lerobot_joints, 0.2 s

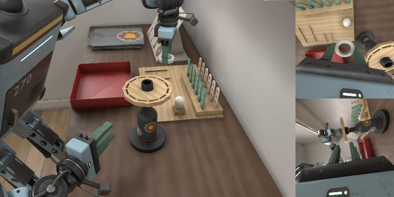R joints 76 77 -71 122 3 30 -26, 434 -174 230, 28 96 -1, 0 -1 -100, 30. L joints 138 38 -102 94 106 -91 52, 533 205 265, 0 0 -100, -4 -100 0, 57. Torso joints 399. Base. Camera 633 -608 695, -16 78 -61, 98 20 -1
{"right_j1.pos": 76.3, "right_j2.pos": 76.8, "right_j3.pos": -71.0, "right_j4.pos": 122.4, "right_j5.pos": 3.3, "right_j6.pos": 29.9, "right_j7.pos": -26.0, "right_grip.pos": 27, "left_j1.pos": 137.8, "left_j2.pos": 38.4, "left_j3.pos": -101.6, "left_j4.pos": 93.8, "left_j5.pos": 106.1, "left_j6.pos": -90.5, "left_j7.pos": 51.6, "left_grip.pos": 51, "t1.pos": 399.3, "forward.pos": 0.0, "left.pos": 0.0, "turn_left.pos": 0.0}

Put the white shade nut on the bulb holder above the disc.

{"right_j1.pos": 76.5, "right_j2.pos": 76.9, "right_j3.pos": -70.9, "right_j4.pos": 122.6, "right_j5.pos": 3.3, "right_j6.pos": 29.8, "right_j7.pos": -25.8, "right_grip.pos": 27, "left_j1.pos": 139.7, "left_j2.pos": 32.4, "left_j3.pos": -101.0, "left_j4.pos": 94.1, "left_j5.pos": 108.9, "left_j6.pos": -89.8, "left_j7.pos": 66.7, "left_grip.pos": 46, "t1.pos": 397.6, "forward.pos": 0.0, "left.pos": 0.0, "turn_left.pos": 0.0}
